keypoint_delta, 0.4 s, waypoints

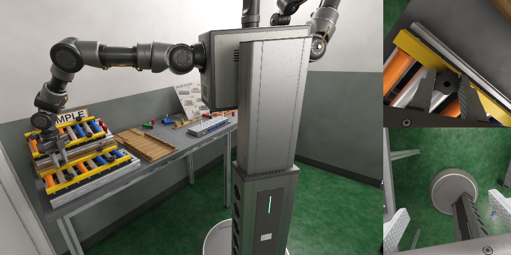R 451 102 1091, 0 100 0, 88 0 -48, 110. L -618 428 738, 0 100 0, 32 0 95, 31. Base. Camera 525, -3 38 93, 100 7 0

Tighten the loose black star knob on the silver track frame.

R500500500 L500500500503501456497501542 B500500500
